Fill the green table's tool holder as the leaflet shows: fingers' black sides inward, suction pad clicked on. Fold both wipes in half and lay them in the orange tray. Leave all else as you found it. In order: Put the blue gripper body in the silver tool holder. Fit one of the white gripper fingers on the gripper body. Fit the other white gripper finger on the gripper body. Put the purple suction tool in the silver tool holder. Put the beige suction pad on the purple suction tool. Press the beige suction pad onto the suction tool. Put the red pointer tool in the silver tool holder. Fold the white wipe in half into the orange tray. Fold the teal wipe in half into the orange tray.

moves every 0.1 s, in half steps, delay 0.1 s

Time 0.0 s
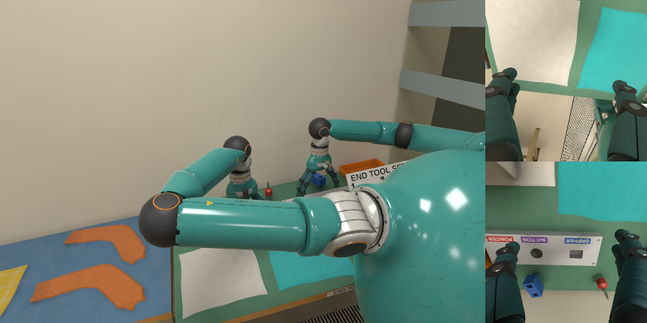C527 R554648469500600500405500469126t500425646i512574647m488574647e627605475 L488637419499600500595501531126t500575645i512426647m488426647e458577350

hold
E492502
E470507
E439515
E406523
E378530
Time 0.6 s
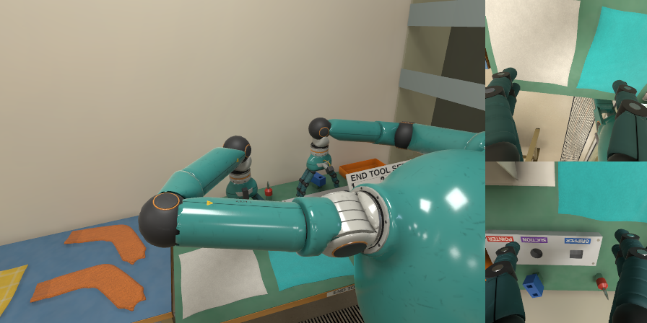C527 R554648469500600500405500469126t500425646i512574647m488574647e627605475 L488637419499600500595501531126t500575645i512426647m488426647e458577350

E358535
E349537
E351537
E365533
E390527
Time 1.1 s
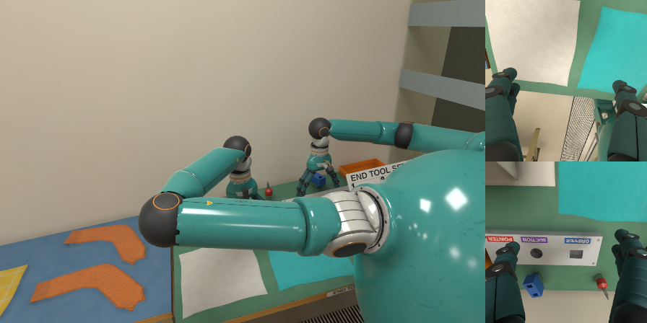C527 R554648469500600500405500469126t500425646i512574647m488574647e627605475 L488637419499600500595501531126t500575645i512426647m488426647e458577350

E423519
hold
hold
hold
hold
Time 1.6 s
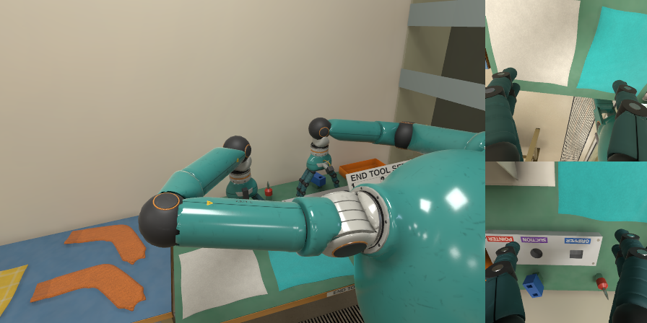C527 R554648469500600500405500469126t500425646i512574647m488574647e627605475 L488637419499600500595501531126t500575645i512426647m488426647e458577350

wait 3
E504499
E521497
E549493
E583488
E613483
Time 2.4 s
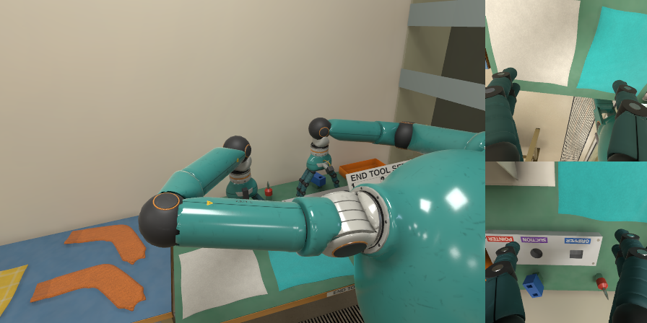C527 R554648469500600500405500469126t500425646i512574647m488574647e627605475 L488637419499600500595501531126t500575645i512426647m488426647e458577350

E636480
E650478
E653478
E646479
E627481
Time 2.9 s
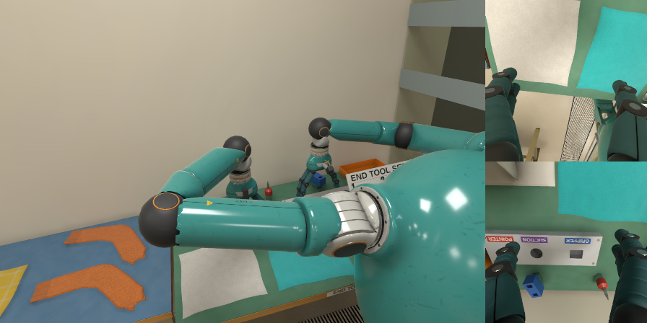C527 R554648469500600500405500469126t500425646i512574647m488574647e627605475 L488637419499600500595501531126t500575645i512426647m488426647e458577350

E600485
E565490
hold
hold
hold
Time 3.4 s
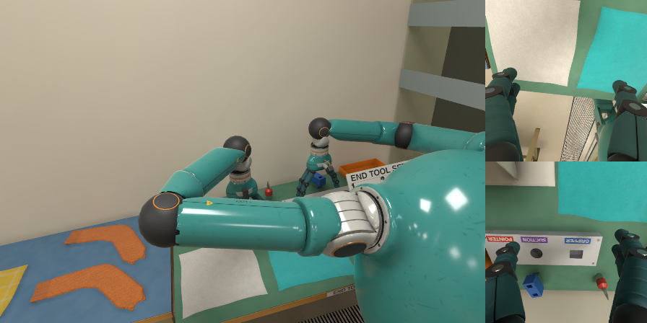C527 R554648469500600500405500469126t500425646i512574647m488574647e627605475 L488637419499600500595501531126t500575645i512426647m488426647e458577350

hold
hold
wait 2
Re503484503
Re506456508
Re508438509
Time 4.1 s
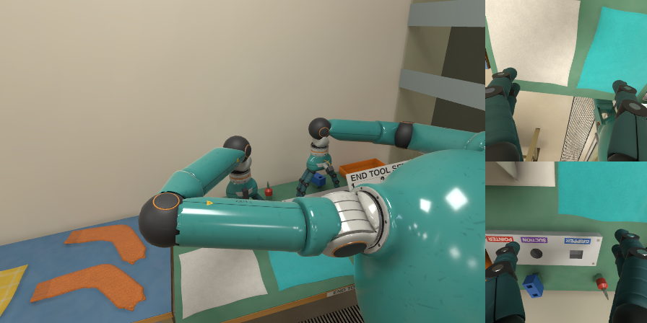C527 R554648469500600500405500469126t500425646i512574647m488574647e627604475 L488637419499600500595501531126t500575645i512426647m488426647e458577350

Re506434508
R500500500e504432505
Re500432500
Re498434494
Re496438493
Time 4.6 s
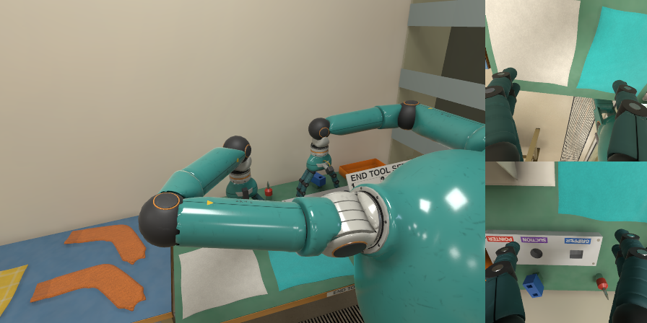C527 R554648469501600500405501469126t500425646i512574647m488574647e628586476 L488637419499600500595501531126t500575645i512426647m488426647e458577350

hold
Re499486498
hold
hold
hold
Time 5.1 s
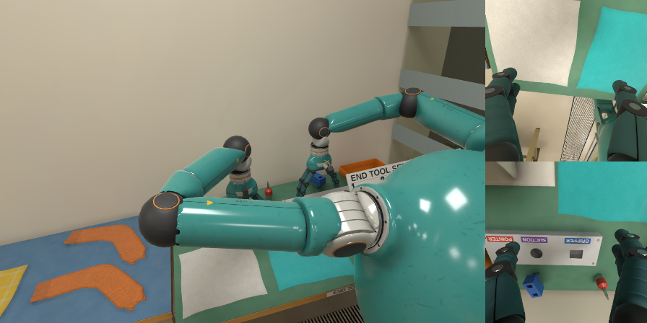C527 R554648469500600500405500469126t500425646i512574647m488574647e627577475 L488637419499600500595501531126t500575645i512426647m488426647e458577350

R504502520501498502500t500504500i500496500m500496500
R510504544504494502500t500512500i500488500m500488500
R517506569506492501500
R521510586507492502500t500510499i500490499m500490499
R525512603508490504500t500507500i500489500m500489500
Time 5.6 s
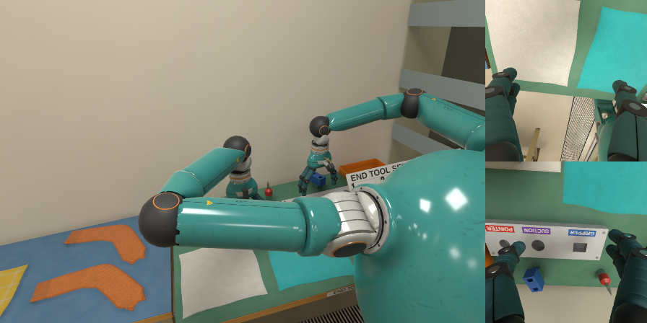C527 R556649478500600502406500466111t500435646i512563647m488563647e630579476 L488637419499600500595501531126t500575645i512426647m488426647e458577350

R527512615511488504500t500506500i500489500m500489500e525510505
R528512622511488504500t500506500i500488500m500488500e519512505
R529512624511486504500t500506500i500489500m500489500e514516504
R530514615509488505500t500507500i500488500m500488500e508522504
R525510603509490505500t500508500i500488500m500488500e500520500
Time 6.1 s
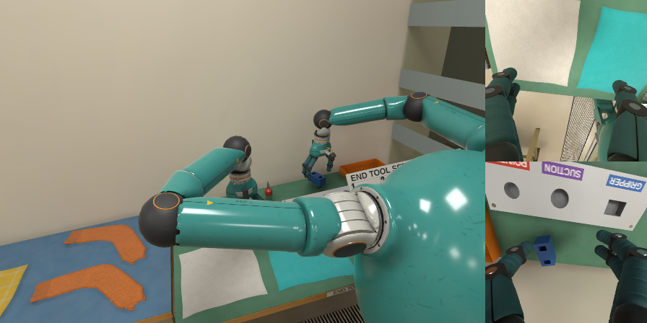C527 R563653508495599510410500456085t500445646i512547647m488547647e635583478 L488637419499600500595501531126t500575645i512426647m488426647e459577350

R518518579508492504500t500509500i500495500m500495500
R513528551507494502500t500509500i500496500m500496500
R506530526t500509500i500498500m500498500
R500530510t500499500i500499500m500499500
R498520501t500505499i500493499m500493499
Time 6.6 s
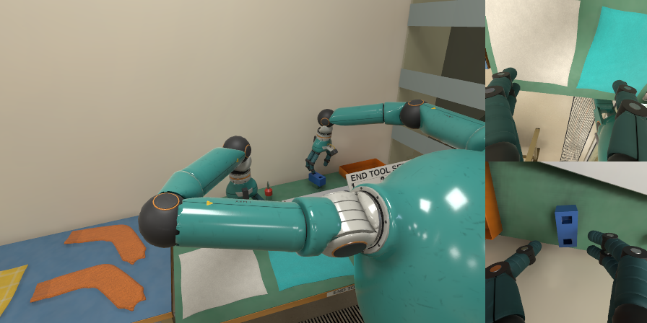C527 R567658527491599515413500450062t500458646i512537647m488537647e634589478 L488637419499600500595501531126t500575645i512426647m488426647e458577350

Rt500503500i500499500m500499500
Rt500505500
Rt500503500
R499504498
R499518498
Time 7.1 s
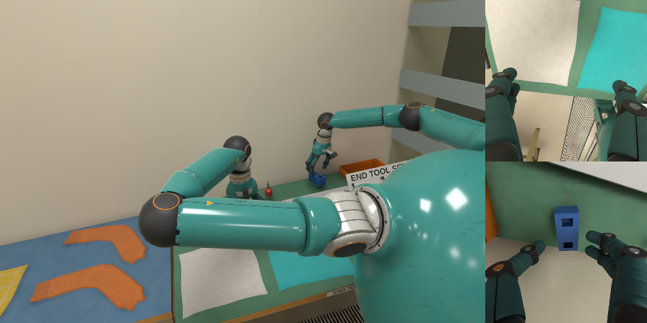C527 R567661527491598515413500450055t500462646i512535647m488535647e634591478 L488637419499600500595501531126t500575645i512426647m488426647e458577350

R497534497
R497544497
R499544498
R502538499
R500526500
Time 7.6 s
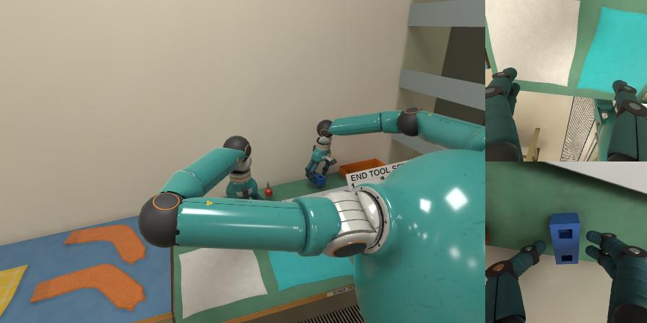C527 R567669527491598515413500450055t500463645i512535647m488535647e633596477 L488637419499600500595501531126t500575645i512426647m488426647e458577350

R500514500
hold
hold
Rt500504500i500496500m500496500
Rt500505500i500495500m500495500
Rt500505500i500495500m500495500
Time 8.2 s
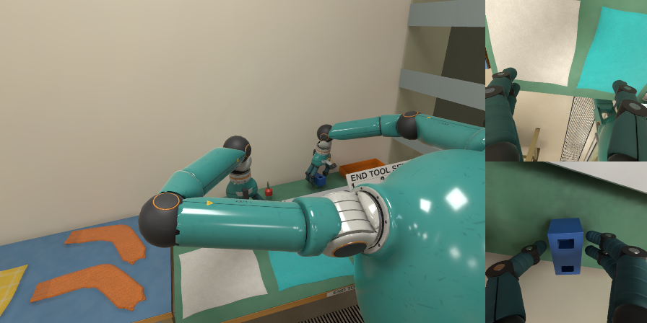C527 R567673527491598515413500450052t500465645i512534647m488534647e632598477 L488637419499600500595501531126t500575645i512426647m488426647e458577350

Rt500505500i500495500m500495500
Rt500505500i500495500m500495500
Rt500505500i500494500m500494500
Rt500505500i500495500m500495500
Rt500505500i500495500m500495500
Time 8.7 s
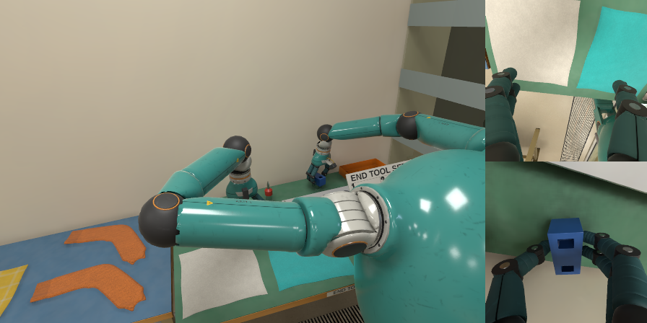C527 R567673527491598515413500450036t500473646i512526647m488526647e632598477 L488637419499600500595501531126t500575645i512426647m488426647e458577350

Rt500505500i500499500m500499500
Rt500505499i500495499m500496499
Rt500515495i500488496m500488496
Rt500523490i500480493m500480493
R500498500t500526488i500478492m500478492
R500484500i500478492m500478492
R497468497e504476502
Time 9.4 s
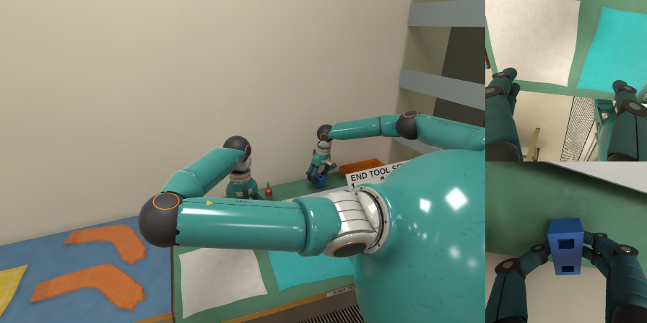C527 R567673527491598515413500450030t500477645i512524646m488524646e632598477 L488637419499600500595501531126t500575645i512426647m488426647e458577350

R490458485500488500500t500525489e507468502
R480458470500470500500
R467464450500450500500
R454474431500432500500
R448478421500422500500
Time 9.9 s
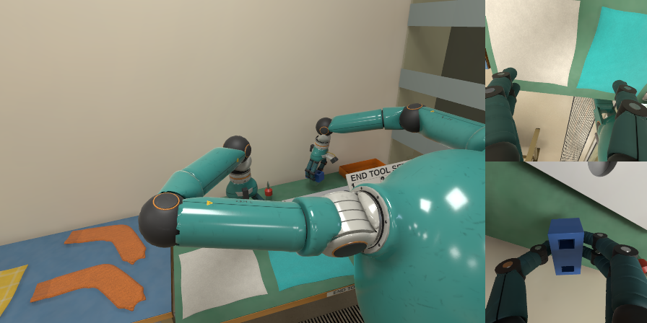C527 R561663518488598512430500429030t500477645i512524646m488524646e634592478 L488637419499600500595501531126t500575645i512426647m488426647e458577350

R446478418500420500500e485488497
R446478418499420498500e475488495
R447478419499422498500e468494493
R452482428500430500500e470498491
R458484439500440500500e470498491
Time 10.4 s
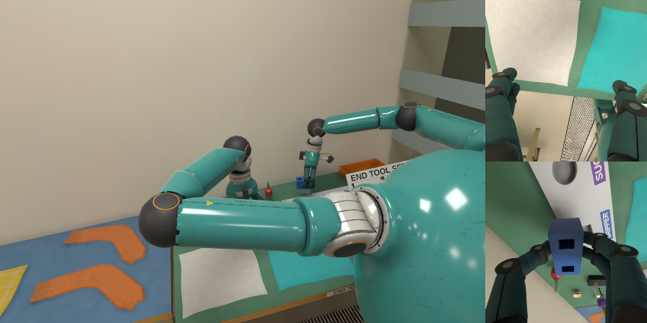C527 R547658497483599501496500400030t500477645i512524646m488524646e630590477 L488637419499600500595501531126t500575645i512426647m488426647e458577350

R471502459500458500500e477508493
R484520477498476501500e486514496
R495526491498490501500
R500524497
R500514500
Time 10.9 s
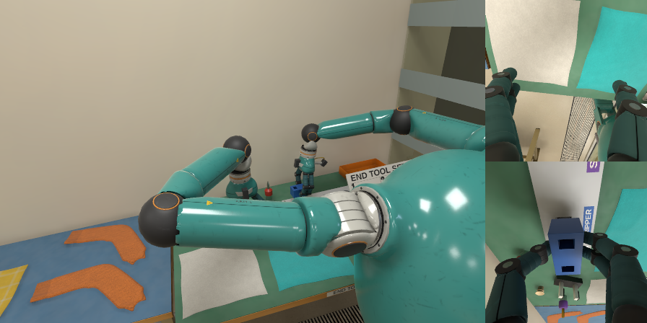C527 R542661488483598496523500403030t500477645i512524646m488524646e624592475 L488637419499600500595501531126t500575645i512426647m488426647e458577350

hold
hold
hold
R501502504
R502504506500498500500
R501506504
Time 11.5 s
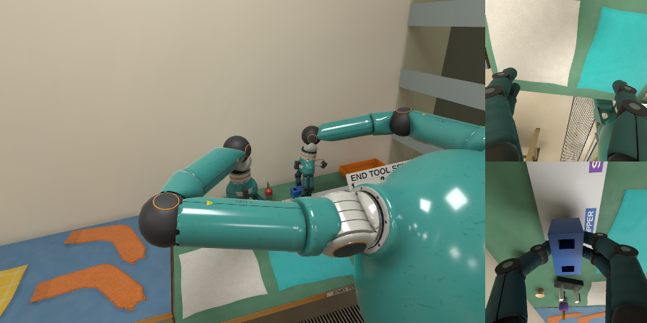C527 R542663489483598496523500403030t500477645i512524646m488524646e624593475 L488637419499600500595501531126t500575645i512426647m488426647e458577350

R500506503
R500508500
R500510500
R500512500
R500514500
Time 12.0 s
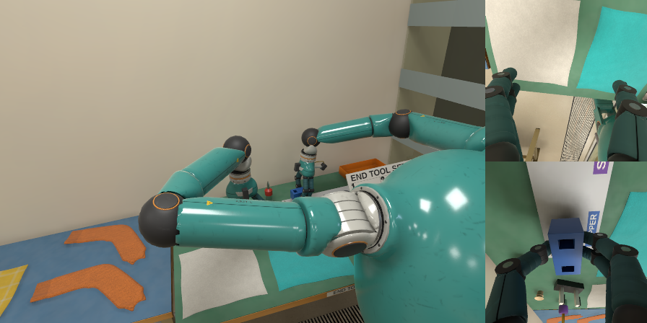C527 R542665490483598496524500403030t500477645i512524646m488524646e624595475 L488637419499600500595501531126t500575645i512426647m488426647e458577350

R502518499
R500518500
R500516500
R500514500
R500510500
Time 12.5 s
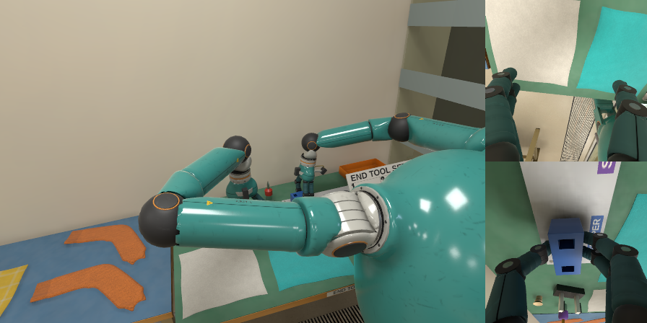C527 R542670489483598495524500403030t500477645i512524646m488524646e623598475 L488637419499600500595501531126t500575645i512426647m488426647e458577350

hold
hold
hold
Rt500513496i500488497m500489497 L491506515494496499500t500492500i500509500m500509500
Rt500501500i500500501m500500501 L481512531487492500500t500488500i500512500m500512500
Rt500499500i500502500m500501500 L472520548480488501500t500489500i500511500m500511500
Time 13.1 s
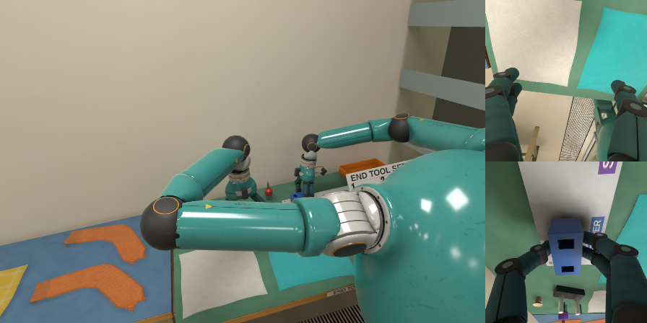C527 R542670489483598496524500403031t500476645i512524646m488524646e623598474 L487638421500600497594501533122t500570646i512432647m488432647e458580352

R501500502t500498500i500503500m500503500 L468524559476486502500t500491500i500511500m500511500e499562599
R500484500t500497499i500503499m500503499 L465524565473486502500t500493500i500511500m500511500e508534602
R502462499t500492500i500507500m500508500 L465522565476486502500t500494500i500511500m500511500e513516595
R503440497500502500500t500491500i500508500m500508500 L472520551480490501500t500494500i500511500m500511500e515506575
R509428495499506498500i500506500 L478518539483492501500t500494500i500511500m500511500e515500560
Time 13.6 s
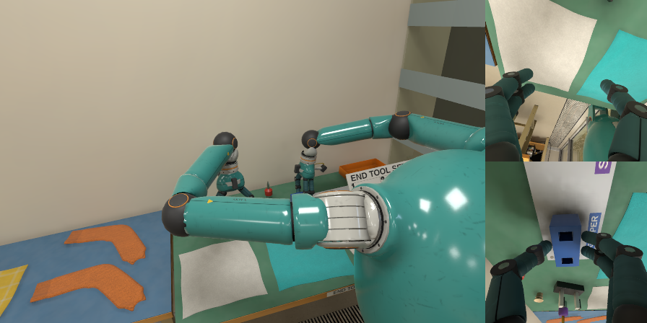C527 R542667489483598496524500403040t500472645i512529646m488529646e624596475 L478643434501597477590510543093t500558646i512447647m488447647e457595377

R526412481500520497500 L483512532487494500500t500493500i500511500m500511500e514492545
R549416465499534493500 L487512526492494499500t500492500i500511500m500511500e511494535
R561412458499540493500 L491506515496496501500t500491500i500512500m500512500e505496519
R561410455499542493500e552428501 Lt500491500i500512500m500512500e502496506
R561410455498544491500e547426495 L500500500t500491500i500512500m500512500
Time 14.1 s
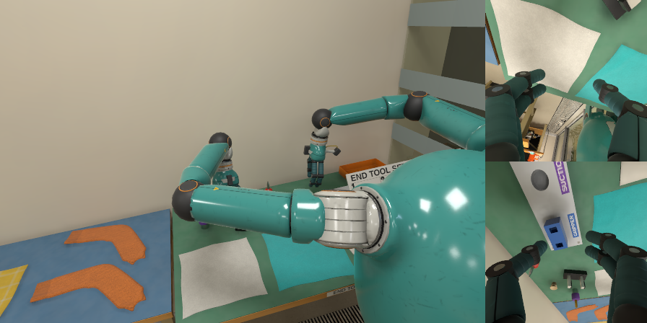C527 R553643482486599500499500400052t500465645i512534647m488534646e634581477 L474647442503594466587515547063t500545646i512466647m488466647e461594389

R561410455498544491500 Lt500490500i500506500m500506500
R563416457495542491500 Lt500489500i500505500m500505500
R561412458495542491500 Lt500488500
R560414459495542491500 Lt500497499i500504499m500504499
R557418459496540493500e539442478 Lt500490497i500509498m500509498
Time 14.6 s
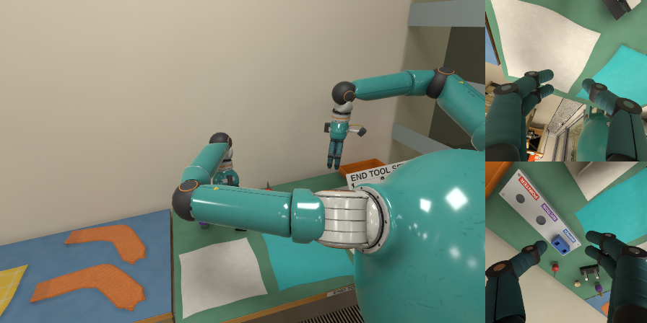C527 R569619471494600502460500408052t500465645i512535647m488534646e647564475 L474647442502594466587515547037t500530646i512475647m488475647e461594389

R549430465495534494500e533448478 Lt500496500i500499500m500499500
R540444473495528494500 Li500497500m500497500
R533454478496522495500 Li500496501m500496501
R526462481497518497500
R517476489496512498500
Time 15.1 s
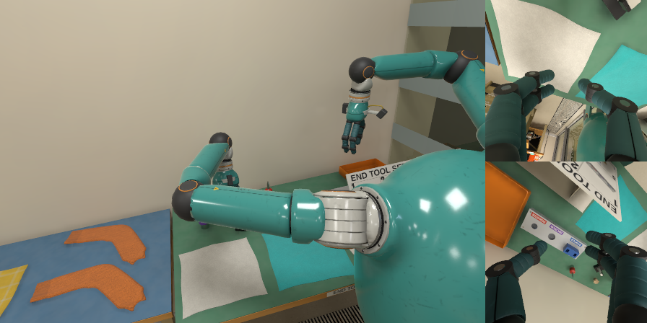C527 R581603463499600501437500423052t500465645i512535647m488534646e655552470 L474647442502594466587515547032t500525646i512476647m488476647e461594389

hold
R500500500500500500500
hold
hold
B500501499
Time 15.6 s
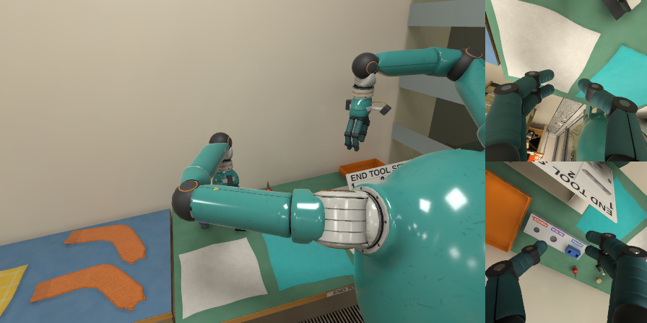C527 R582601462499600500434499425052t500465645i512535647m488534646e657551469 L474647442502594466587515547033t500525646i512476647m488476647e461594389

B500505490
R498500501 B500512473
B501519455
B502524444
B502526441
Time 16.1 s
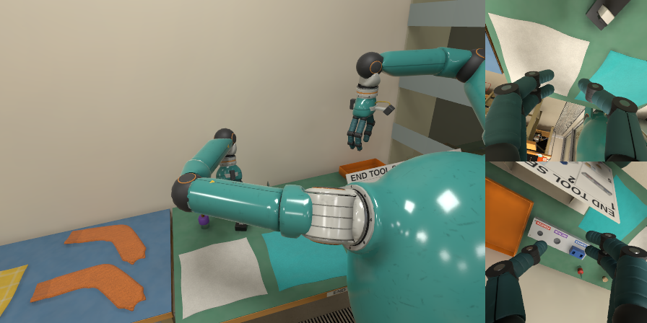C527 R586601461499600500427499431052t500465645i512535647m488534646e660551463 L476647452499594466591515538033t500525646i512476647m488476647e458594397

B501524445
B501519457
B500511475
hold
hold
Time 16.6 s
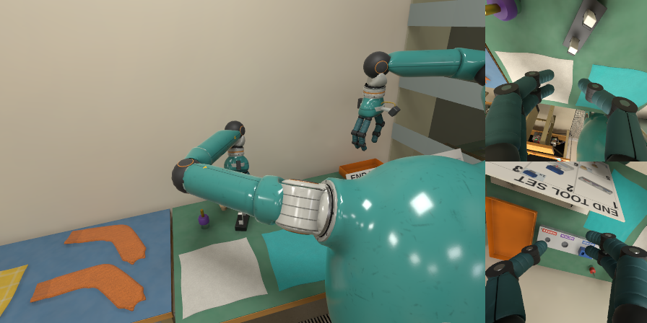C527 R590601460499600500418499443052t500465645i512535647m488534646e664551448 L480647467494594466596515524033t500525646i512476647m488476647e454594419

hold
hold
hold
hold
hold
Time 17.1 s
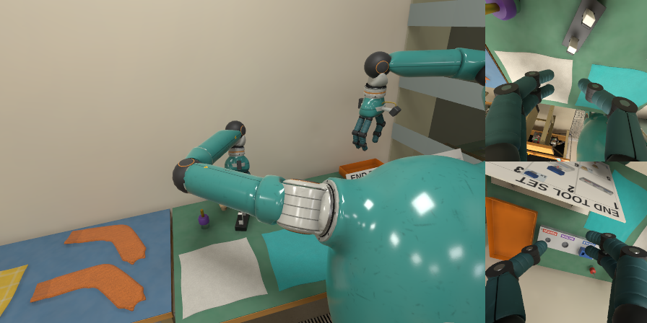C527 R590601460499600500418499443052t500465645i512535647m488534646e664551448 L480647467494594466596515524033t500525646i512476647m488476647e455594419

hold
L499514502e500496500
L499530502e502494501
L500534503e502492501
L500530503e500492503
L500528500e500500503
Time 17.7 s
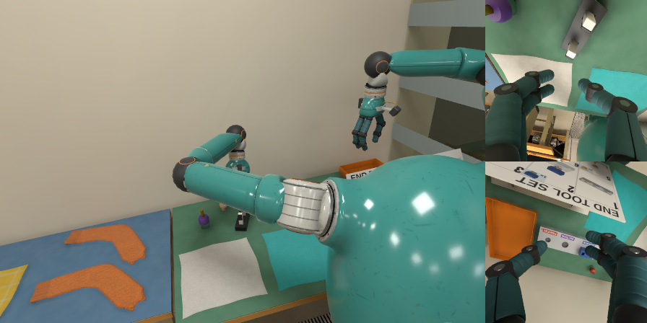C527 R590601460499600500418499443052t500465645i512535647m488534646e664550448 L480652467494594466596515524033t500525646i512476647m488476647e455593419

L500524500
L500514500
hold
hold
hold
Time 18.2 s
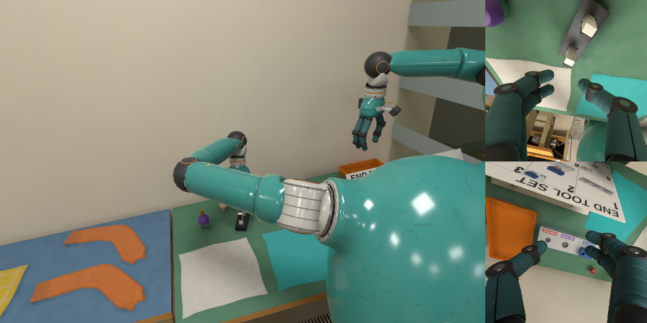C527 R590601460499600500418499443052t500465645i512535647m488534646e664551448 L480657467494594466596515524033t500525646i512476647m488476647e455594419

L499516502500496500500
L498534503497494500500
L498544503497494500500
L499546504500496500500
L499538502
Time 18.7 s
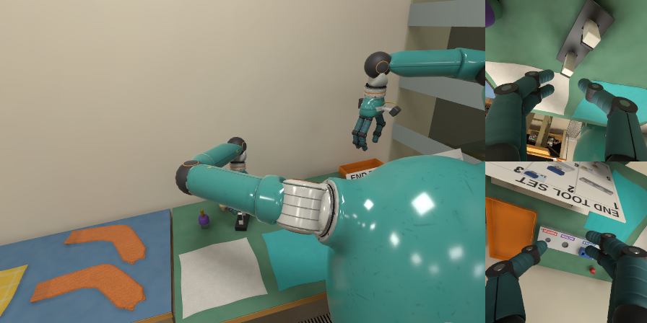C527 R590601460499600500418499443052t500465645i512535647m488534646e664551448 L480664468495594465595515527033t500525646i512476647m488476647e456597420

L500526500
L500512500
hold
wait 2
L500500500t500494500i500506500m500506500
hold
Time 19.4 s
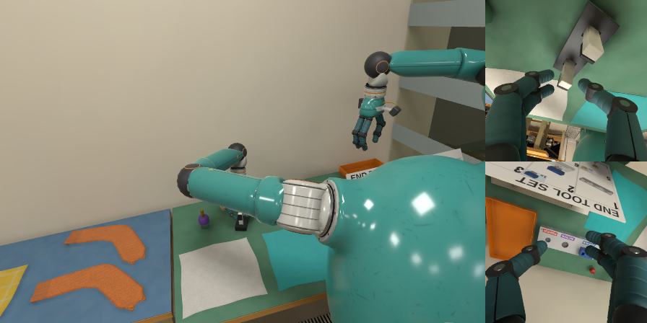C527 R590601460499600500418499443052t500465645i512535647m488534646e664551448 L480669468495594465595515528033t500525646i512476647m488476647e456599420

Lt500494500i500506500m500506500
Lt500494500i500506500m500506500
Lt500494500i500506500m500506500
Lt500494500i500506500m500506500
Lt500494500i500506500m500506500
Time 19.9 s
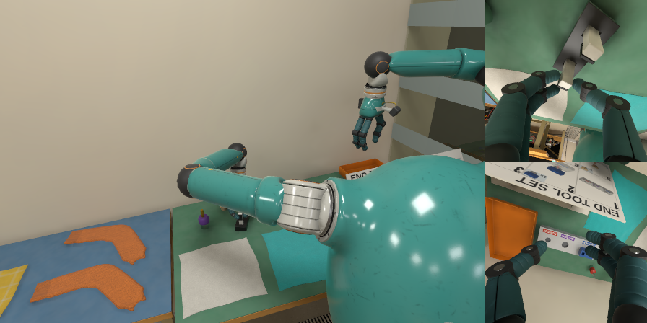C527 R590601460499600500418499443052t500465645i512535647m488534646e664551448 L480669468495594465595515528015t500516646i512484647m488484647e456599420

Lt500499500i500501500m500506500
Lt500500499i500501499m500506500
Lm500506500
Lt500493498i500506498m500502499
Lt500487496i500510497m500506497
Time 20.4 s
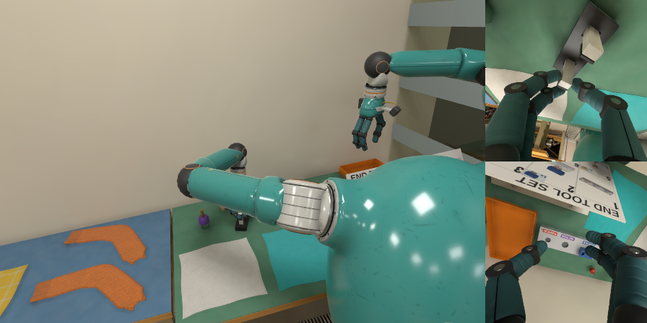C527 R590601460499600500418499443052t500465645i512535647m488534646e664551448 L480669468495594465595515528008t500515646i512486647m488493647e456599420

Lt500483493i500513495m500508495
Lt500488495i500512496m500506497
L500492500i500514495m500506497
L500476500
L506460502500494500500
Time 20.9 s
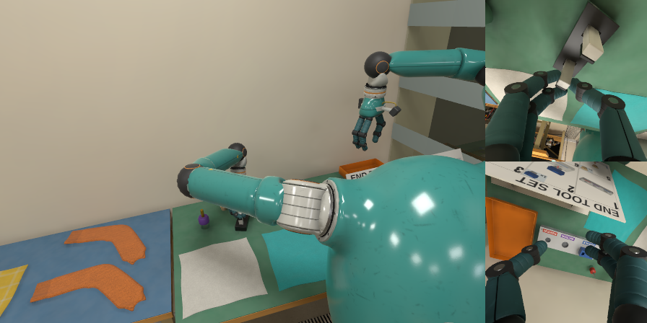C527 R590601460499600500418499443052t500465645i512535647m488534646e664551448 L480668468495594465595515528003t500511645i512485647m488495646e456599420

L516450505500484500500
L536452512500466500500
L559464521500442500500
L574472528497426500500
L582474531497418500500t500488495m500505498
